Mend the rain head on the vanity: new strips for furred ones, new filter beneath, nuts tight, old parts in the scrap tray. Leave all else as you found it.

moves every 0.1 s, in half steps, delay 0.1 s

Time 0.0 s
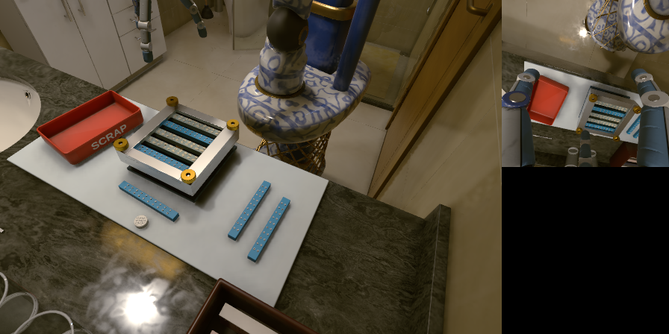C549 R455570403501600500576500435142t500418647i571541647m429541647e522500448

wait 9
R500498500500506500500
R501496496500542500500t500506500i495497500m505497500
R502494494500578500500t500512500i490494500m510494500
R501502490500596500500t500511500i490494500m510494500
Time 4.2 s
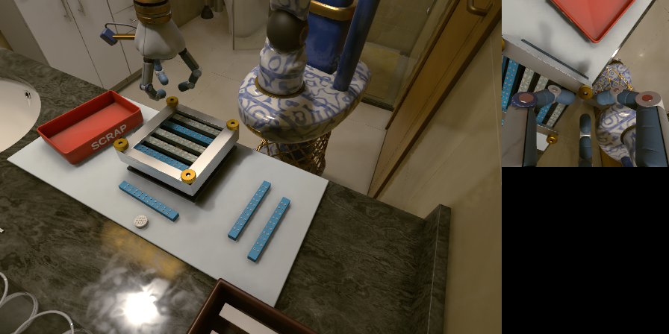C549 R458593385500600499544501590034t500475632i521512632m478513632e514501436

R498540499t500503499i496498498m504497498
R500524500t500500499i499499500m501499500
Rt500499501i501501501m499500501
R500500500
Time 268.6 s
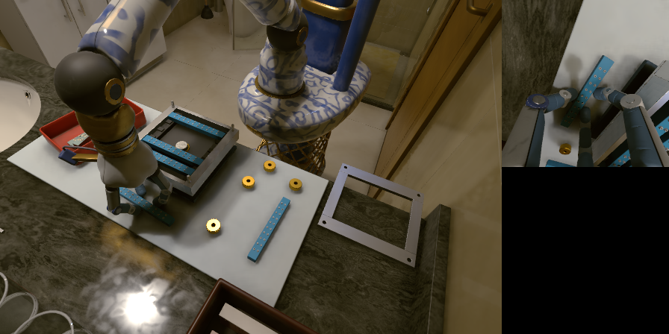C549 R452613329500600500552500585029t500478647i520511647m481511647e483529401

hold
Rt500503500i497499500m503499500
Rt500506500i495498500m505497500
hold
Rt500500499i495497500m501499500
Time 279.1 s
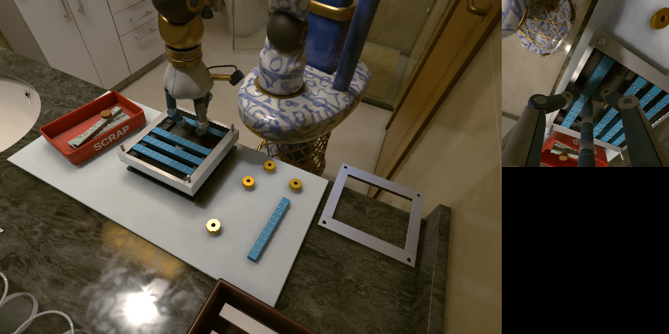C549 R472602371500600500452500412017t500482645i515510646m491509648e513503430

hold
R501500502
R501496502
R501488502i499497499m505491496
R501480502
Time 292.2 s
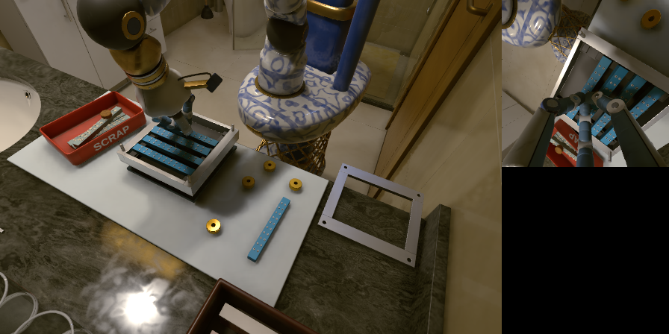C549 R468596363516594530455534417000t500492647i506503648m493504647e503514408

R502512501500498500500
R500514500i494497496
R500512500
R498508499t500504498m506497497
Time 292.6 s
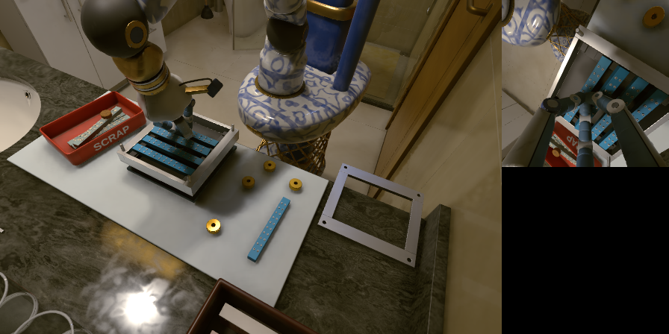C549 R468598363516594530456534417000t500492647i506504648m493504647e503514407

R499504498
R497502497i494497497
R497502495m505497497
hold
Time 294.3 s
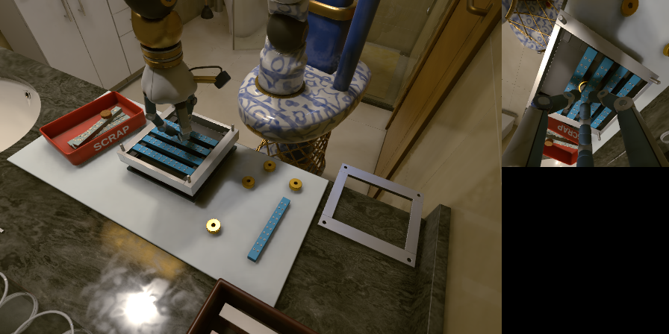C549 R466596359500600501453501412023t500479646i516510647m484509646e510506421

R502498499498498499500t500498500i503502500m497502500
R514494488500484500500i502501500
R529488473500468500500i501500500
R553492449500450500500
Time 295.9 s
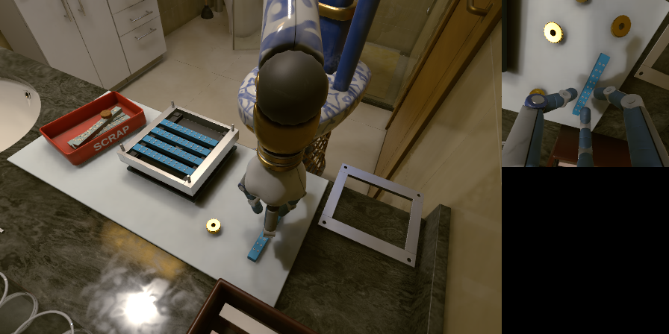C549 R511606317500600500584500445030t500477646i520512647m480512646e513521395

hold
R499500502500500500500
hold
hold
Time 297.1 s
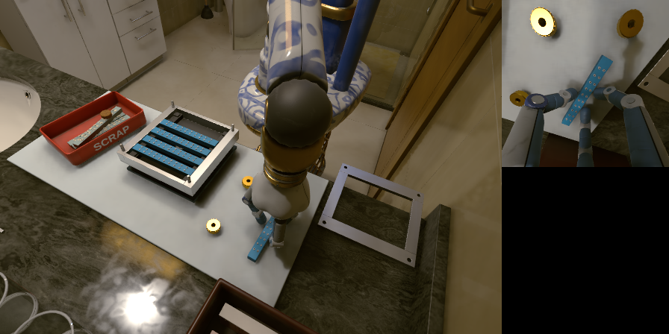C549 R512613317500600500586500449030t500477646i520512647m480512646e513521393

R500500500
hold
Rt500502500i498499500m502499500
Rt500504500i496497500m504498500
Rt500504500i496497500m504498500
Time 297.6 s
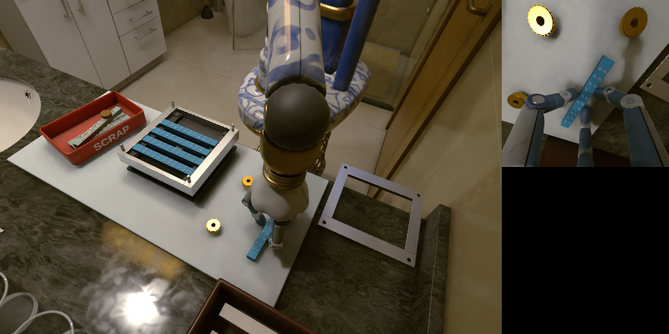C549 R512613317500600500586500449026t500479646i518511647m482511646e513522393

Rt500504500i495497500m504497500
Rt500499500i500500499m504497500
Rm504497500
Ri501500500m505496500
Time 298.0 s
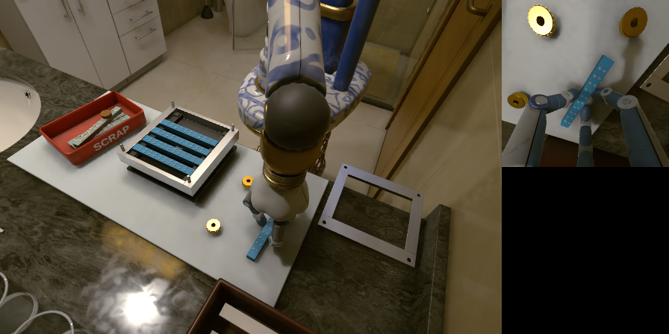C549 R512613317500600500586500449023t500479647i516510647m485509647e513522393

Rm505496499
Rt500503499i499499499m503498498
Rt500506497i494497497m505496496
Rt500506498m504497497
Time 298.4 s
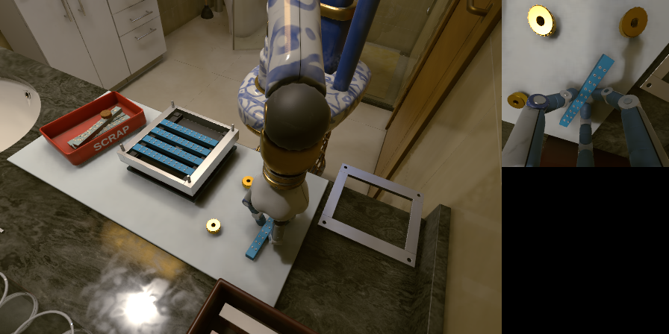C549 R512613317500600500586500449020t500479647i516509646m488508647e513522393

Ri497498499m503496498
hold
Ri500498500
Rt500505498m502495498
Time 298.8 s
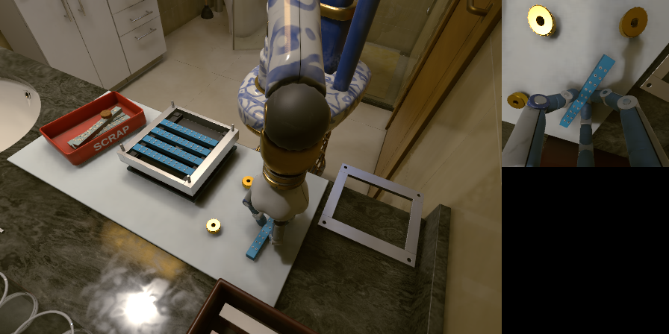C549 R512613317500600500586500449018t500480646i514509645m489508646e513522393

hold
R500496500
R500492500
R500484500
R499476502
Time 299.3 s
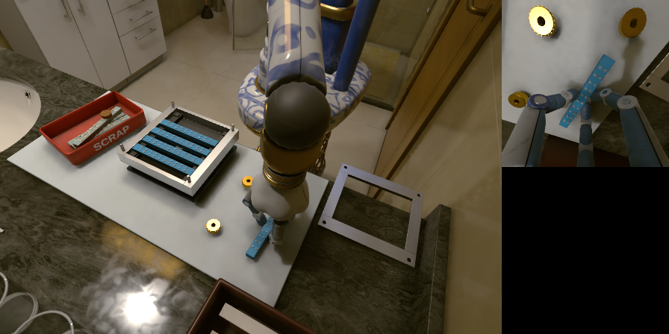C549 R512613317500600500586500449018t500480646i514509645m489508646e513522393

R493464508500510500500
R486454519501526498500
R469446541501544498500
R452440563500558500500i500497499m501495498
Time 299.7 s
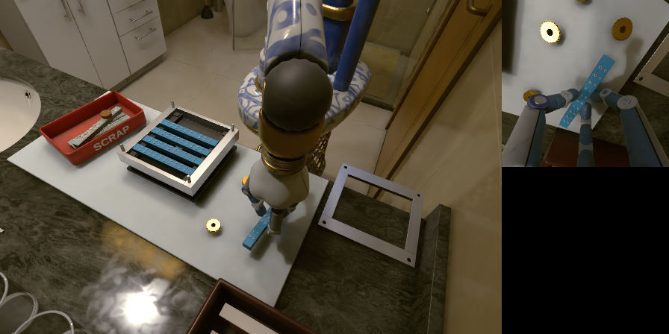C549 R510604320500600500579500438018t500480646i514509645m489508646e514517399

R441438576500564500500
R436442581500568500500
R432458586502570499500
R429474591502570499500
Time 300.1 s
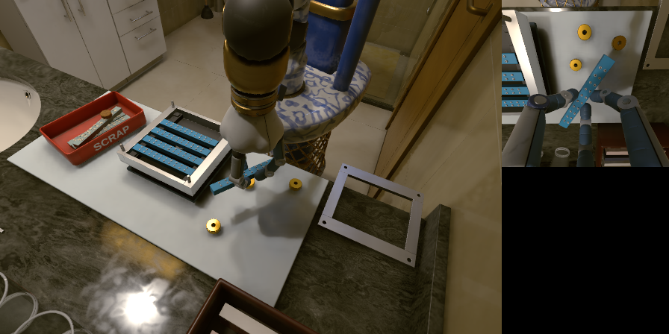C549 R499593334500600499547499412018t500480646i514508645m489507646e514509411

R427488595502570499500
R427496595502570501500
R429500591502566501500
R433502584502562501500
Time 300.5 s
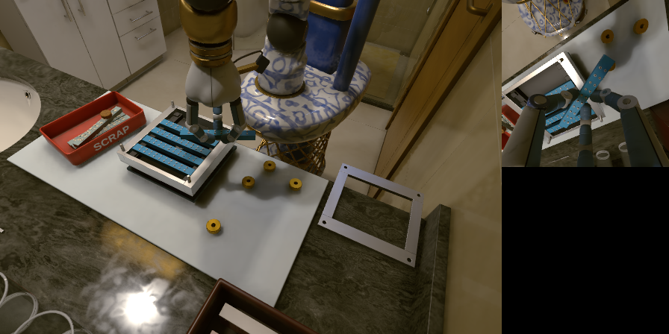C549 R482590356501600499491499400018t500480647i514508645m489507646e515503428

R445512571502554501500
R459524552502544501500
R477534529502526501500i501497500m501496499
R493534510
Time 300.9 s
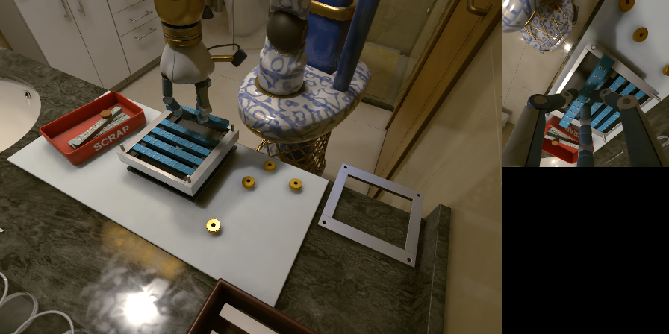C549 R471593370501600500456500410018t500480647i514508645m489507646e515502432

R500522500
hold
hold
hold
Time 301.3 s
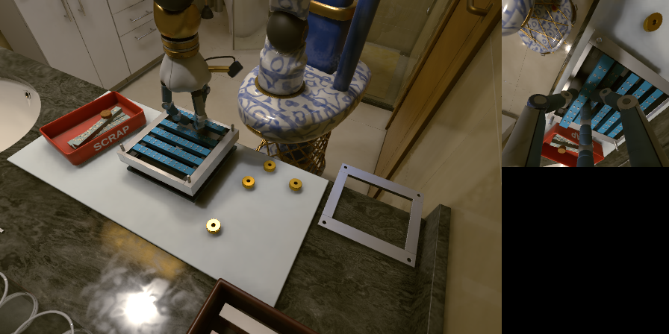C549 R471597370500600500455500411018t500480647i514508645m488508646e514502431

R502502501
R502508501
R500512500
R500516500500502500500
R500518500
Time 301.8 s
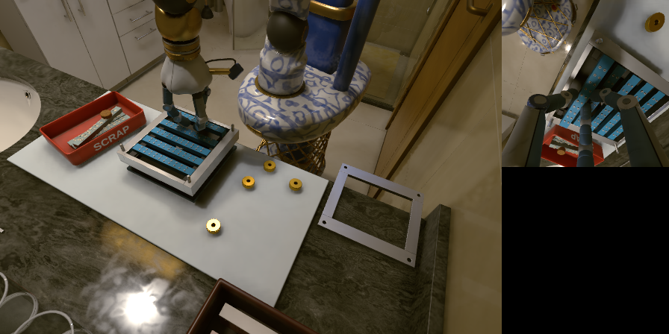C549 R471599370500600500455500411018t500480647i514508645m488508646e514503430

R500516500
R500510500i497499499m505497498
hold
hold
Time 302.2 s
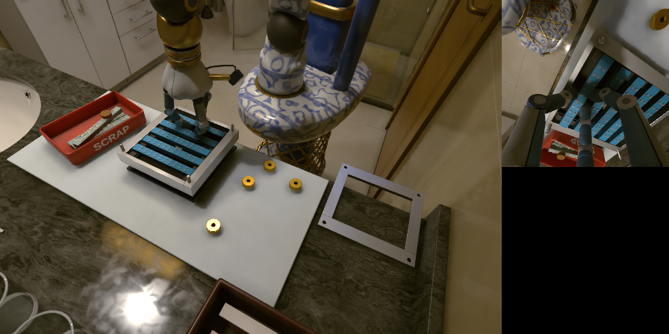C549 R471601370500600500454500411017t500479646i514507645m489507645e514503429

hold
hold
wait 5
R501506502t500502499i499498499m502497498
Rt500501500i500499500m501499500
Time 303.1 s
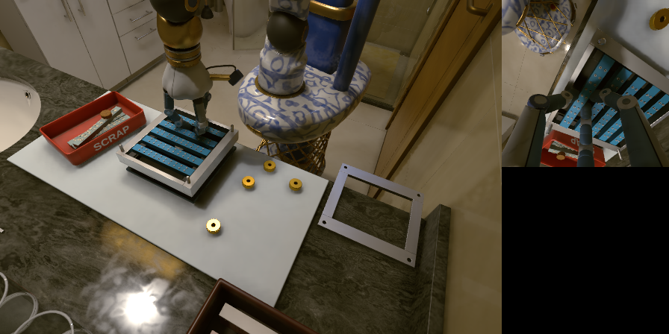C549 R471601370500600500454500411016t500481646i514508645m489508646e514503429

R503506505t500499500i501500500m499500500
R504504507t500498500i501500500m499500500
Rt500496500i502501500m498501500
Rt500495501i503501500m497501500
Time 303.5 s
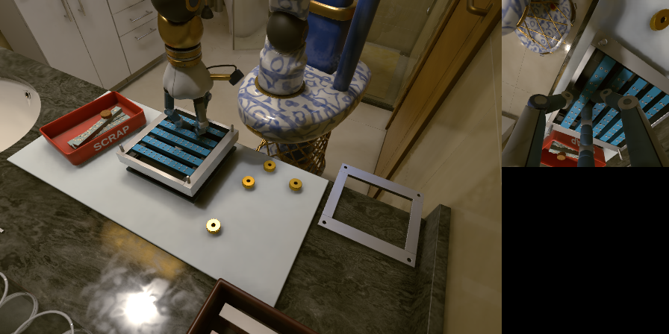C549 R472601370500600500454500411017t500482645i514510645m489509645e514503430

R503500505500500500500t500492502i505501501m495501501
R503496505t500491502i506501501m494501501
R503490505t500490502i506501501
R503486505t500490502m495501501
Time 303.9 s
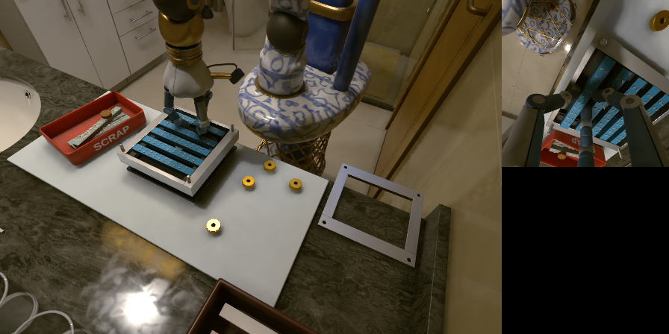C549 R472600371500600499454499411025t500479645i519511645m484510646e515502431

R501482504t500490502m498500500
R499482502t500492502i499500500m501500500
R500486500t500501500m498502500
Rt500505500i500501501m497502501
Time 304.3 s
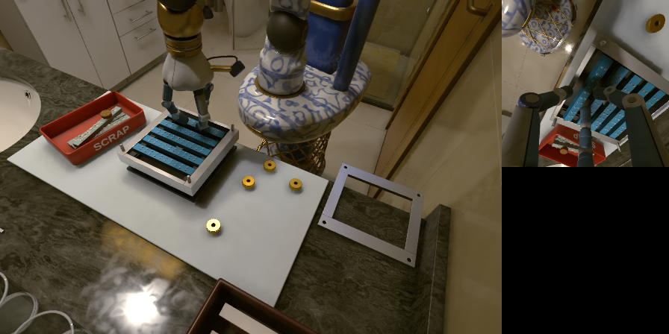C549 R472597371500600500454500411033t500470647i520511645m483511646e515502432

Rt500506500i501501501
Rt500503500m498500500
R501500502505500497500t500502500i499499501m502498500
R509496513535500481500t500505500i497498501m504497500
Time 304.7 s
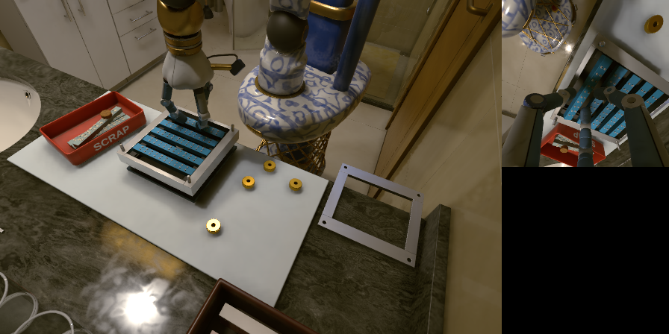C549 R472597371500600500454500411031t500476647i520512646m480512646e515502432

R515494521562502469500t500505500i496498500
R509496513549502475500t500505500i495497500m504497500
Rt500505500i495497500m504497500
R503498505t500505500i495497500m504497500
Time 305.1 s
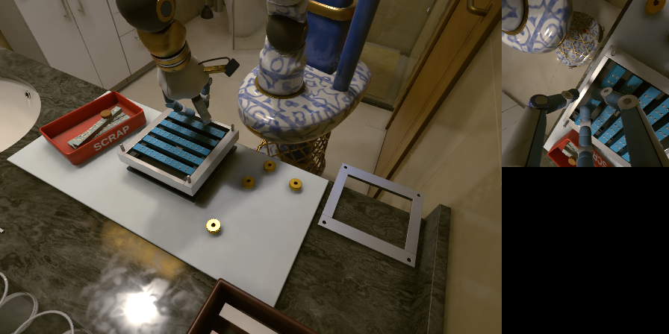C549 R474596375516594530456534417021t500481647i516509647m485509647e508507419

Rt500505500i495497500m505497500
Rt500505500i495497500m505498500
Rt500505500i495497500m505498500
Rt500505500i495497500m505497500
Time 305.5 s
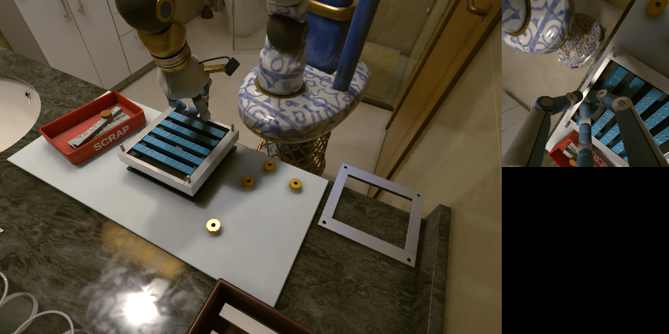C549 R475596375516594530456534417006t500489647i509505647m491506647e508507419

Rt500505500i495497500m505497500
Rt500505500i496497500m505497500
Rt500503499i496498498m504498498
Rt500505498i492496496m507496496
Rt500506497m507496496
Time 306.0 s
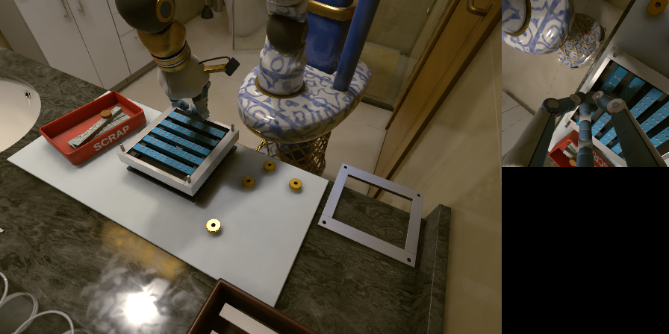C549 R475596375516594530456534417000t500493647i506504648m494504648e508507418

hold
R500502500500502500500i493496496
R499504502
R499508502
R500512500
R501514498
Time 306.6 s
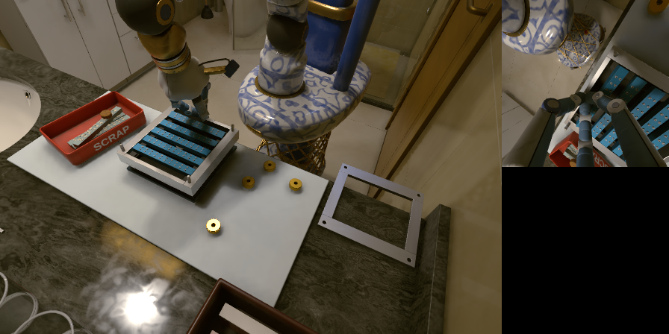C549 R475597376516594530455534417000t500493647i506504648m494504648e508507418

R500514500
R500508500
R499502498
R499502498t500505497
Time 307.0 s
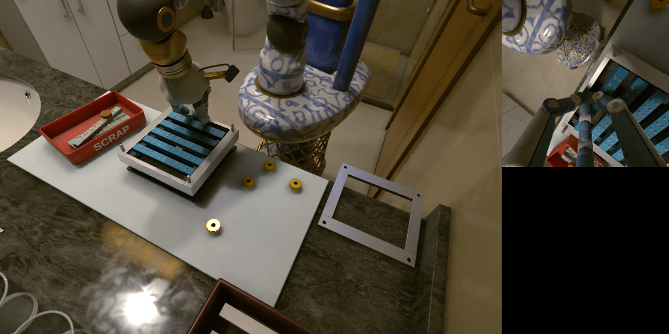C549 R474599375516594530455534417000t500493647i506503648m494503648e507508417

R499502496
R497500495
R497496497m506496496
R498492499t500504498
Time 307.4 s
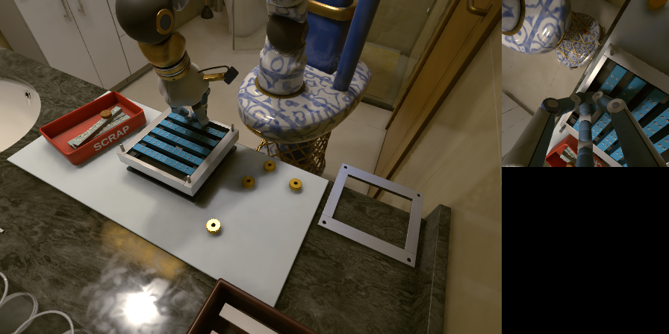C549 R474599374516594530455534417000t500492647i506503648m494504648e507508417

R500488500i494496496
R500490500
hold
hold
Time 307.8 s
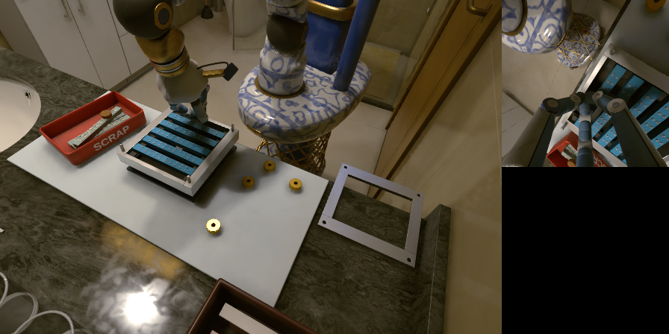C549 R474597374516594530455534417000t500492647i506503647m494503647e507508417

Ri494497497
R501498498495500503500m505497497
R496492493466500517500t500500499i499500498m501499498
R495486490440500532500t500491499i507504499m493504499
R497486495453500525500t500486499i513508499m487507499
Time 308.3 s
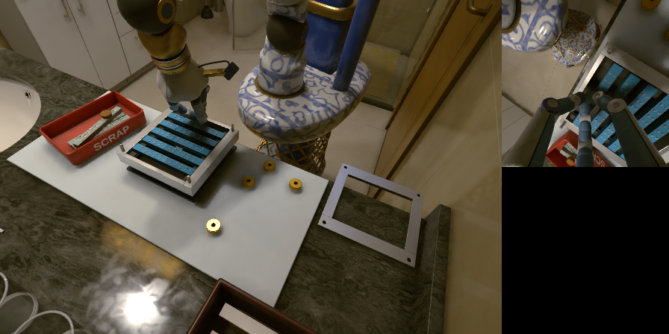C549 R473597373508599515453517413000t500491647i507504647m493504647e513503428

Rt500488500m488507500
R497500497498500501500
hold
Rm499501500
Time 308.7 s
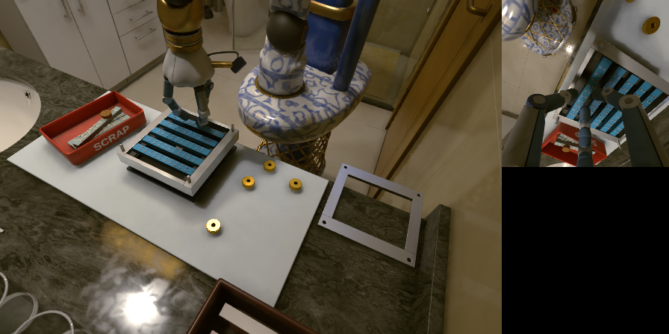C549 R473595372500600500452500412028t500478646i519511646m481510646e516502433

Ri499500500m501500500
R509494497500488500500t500494500i505503500m495503500
R527482494500468500500t500488500i510506500m490506500
R554476487500446500500t500485500i514508500m486508500
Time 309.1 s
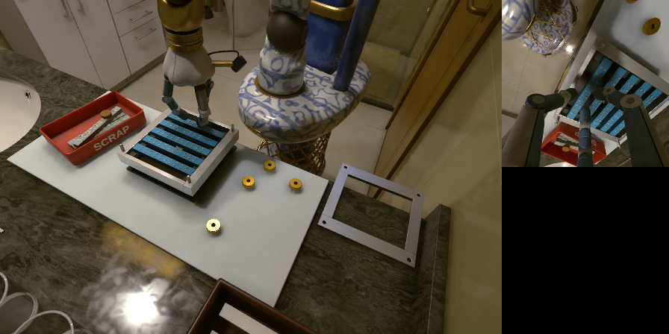C549 R473595371500600500455500411030t500476646i520512646m480511646e516502433

R585480482500422500500t500489500
R608490476500408500500
R619498473500400500500
R621506474500398500500
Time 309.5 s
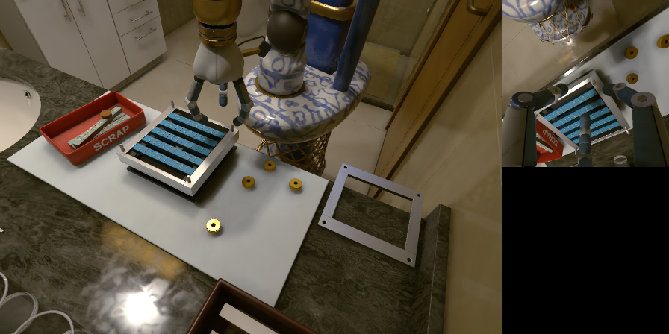C549 R493591367500600500515500401061t500461647i533519646m467519646e522500438

R618514475500398500500
R618522475501398498500
R616526475501398498500
R616528475501398498500
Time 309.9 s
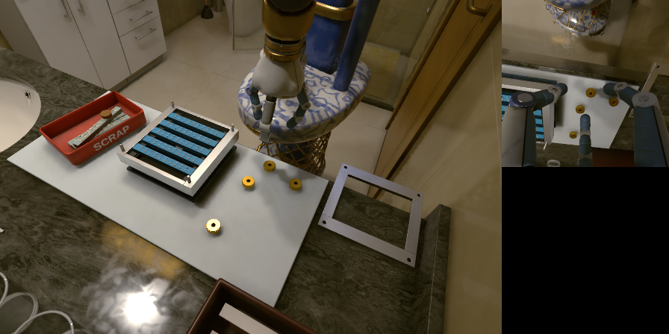C549 R518595362499600500579501439062t500461647i534520646m466519646e524501436

R616528475500400500500
R617528473499400498500
R616528475499398498500
R614528474499400498500
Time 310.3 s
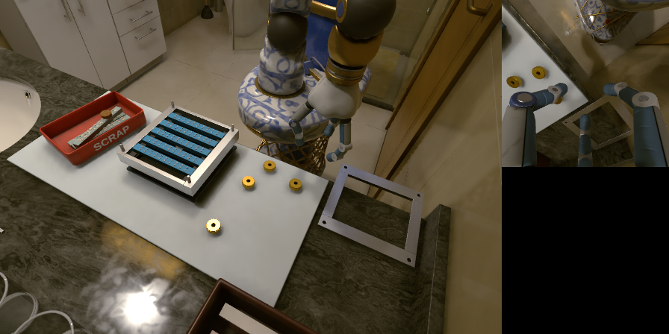C549 R540600357499600500600501500062t500461647i534520646m466519646e526502429

R610528475500404500500e522522440
R599526478500412500500
R585522480499424498500
R563520486499442498500
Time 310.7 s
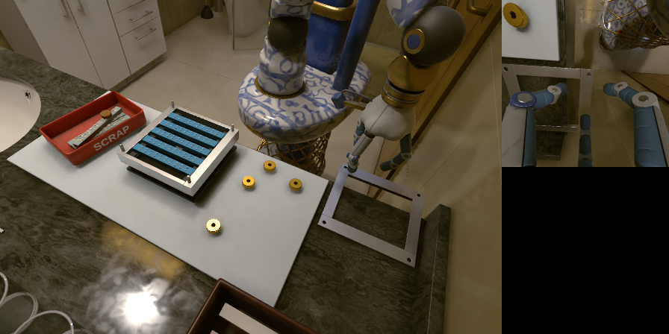C549 R563606352499600501576500566062t500461647i534520646m466519646e530507416

R541522489498456499500
R523518494500472500500
R509508498501488498500
hold
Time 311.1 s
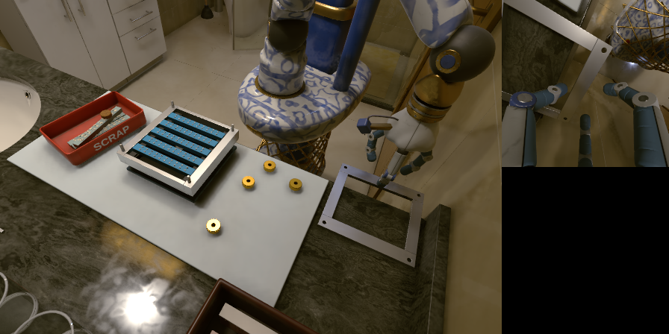C549 R573610349499600500549500587062t500461647i534520646m466519646e532510409

hold
hold
R500502500498500499500
R499504502498498499500
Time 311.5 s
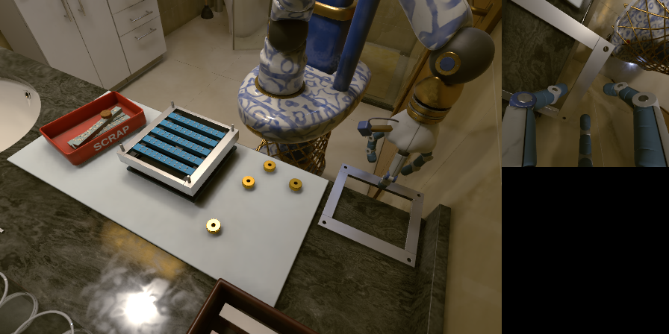C549 R573611349500600500548500588062t500461647i534520646m466519646e532510408

R499510502
R499516502
R500520500
R500518500
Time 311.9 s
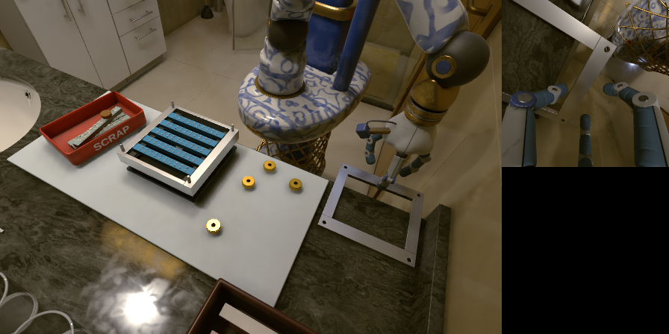C549 R573613350500600500547500588062t500461647i534520646m466519646e532511408

R498518501
R499518502
R500512500
hold
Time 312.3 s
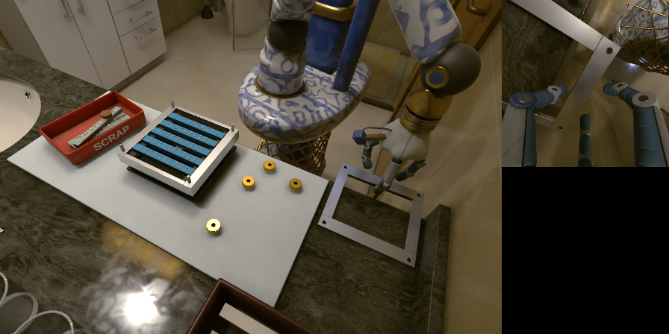C549 R573617350500600500547500588062t500461647i534520646m466519646e532512406

hold
hold
Rt500505500i496497500m504498500
hold
Rt500505500i496497500m504498500
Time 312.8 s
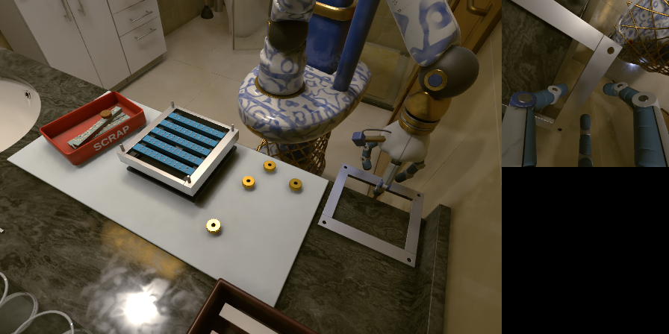C549 R573617350500600500547500588060t500462647i533519646m467519646e532512406

Rt500505500i496498500m504498500
Rt500505500i496498500m504498500
Rt500499500i496498500m504498500
Rt500499500i496498500m504498500
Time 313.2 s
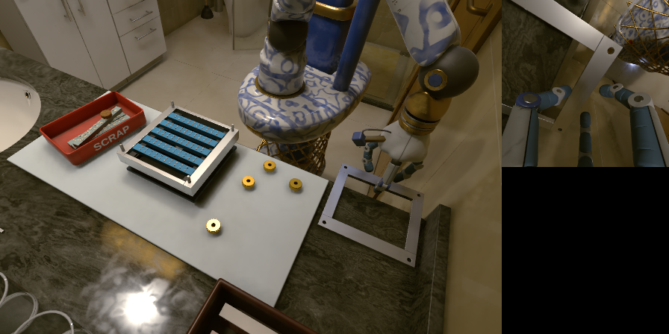C549 R573617350500600500547500588048t500468647i528516646m472516646e532512406

Ri496498500m504498500
Ri496498500m504498500
Ri496498500m504498500
Ri496498500m504498500
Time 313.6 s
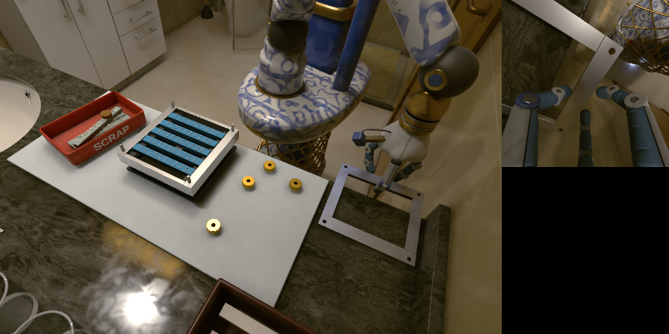C549 R573617350500600500547500588041t500467647i523513646m477513646e532512406

Ri496498500m504498500
Ri496498500m504497500
Ri496497500m504497500
Ri496497500m504497500
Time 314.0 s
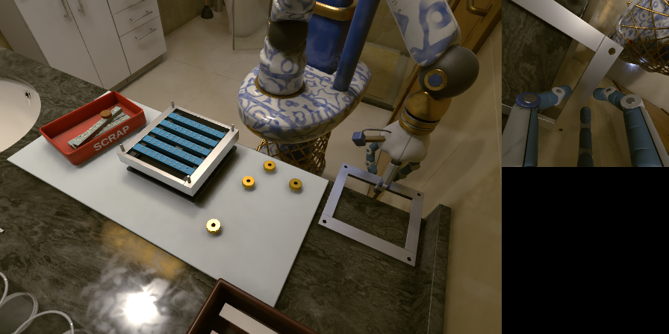C549 R573617350500600500547500588035t500467647i519511646m481511646e532512406

Ri496497500m504498500
Ri496498500m504498500
Ri496497500m505497500
Ri501500500m505497500
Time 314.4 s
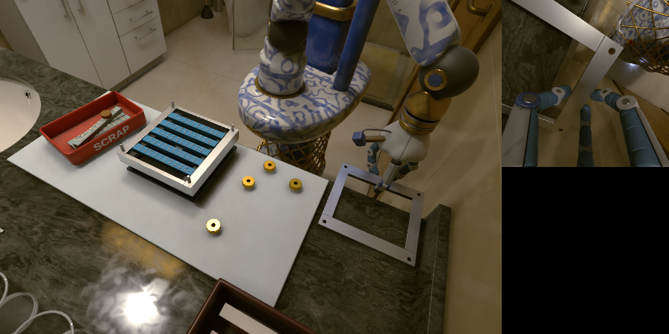C549 R573617350500600500547500588029t500467647i515509647m485509647e532512406

Rm505497500
Ri502501500m505496500
Rm506496499
Rm506496499
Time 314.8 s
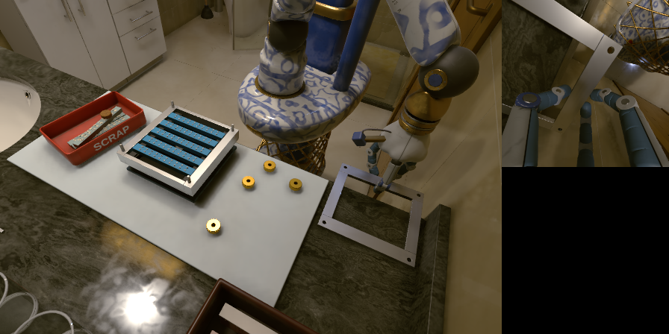C549 R573617350500600500547500588026t500467647i515508647m490507648e532512406

Rt500503499i497498498m504497497
Rt500507498i492496496m507495495
Rt500510497i489494494m510493492
Rt500510497m509492493
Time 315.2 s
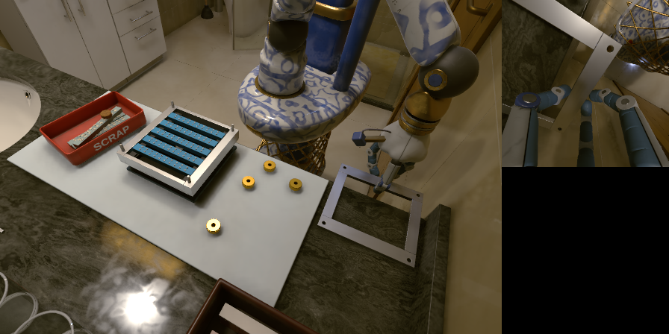C549 R573617350500600500547500588021t500467647i512507645m494506646e532512406

Ri495496497
Rm507492495
hold
Rt500510497
Rt500520493i485490490m518486486
Rt500532484i471483475m530479469
R500498500498500501500t500540477i465479463m536475455
R500494500495500503500i465479462
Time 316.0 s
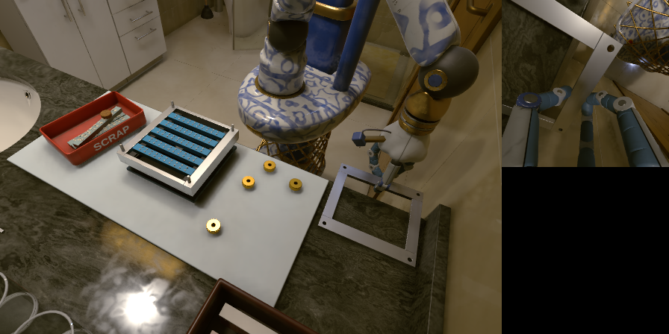C549 R573617350500600499547500588014t500469646i507505643m497505645e532512406

R502492501493500504500
R501492502493500504500m536476455
R501488502495500503500
R500480500t500539477m536476456
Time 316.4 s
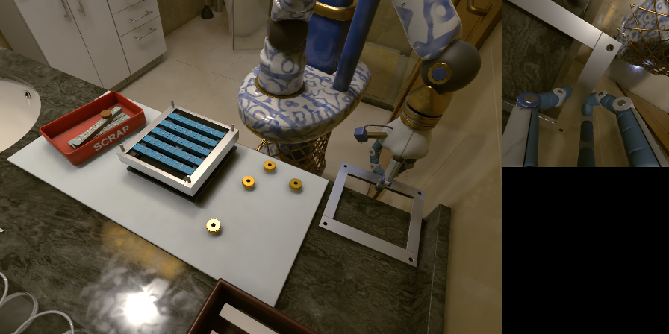C549 R573616350498600495547506588013t500470646i507504642m498505644e533511408

R495472494
R491464487
R489460482
R488462478498500501500
